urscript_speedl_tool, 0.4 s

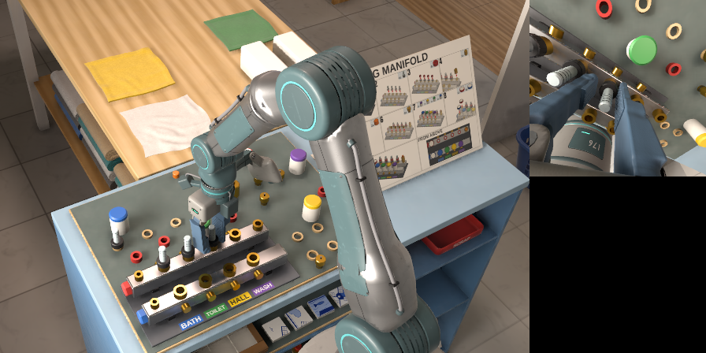R -46 1092 915, 0 100 -1, 67 1 74, 32. Base. Camera 1172, 4 70 71, 100 -5 0

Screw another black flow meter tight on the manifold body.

speedl(in_tool([0.019, -0.005, 0.000, -0.01, -0.01, -1.48]), a=5)
rq_move(163)
set_base([0.000, 0.000, 0.000])
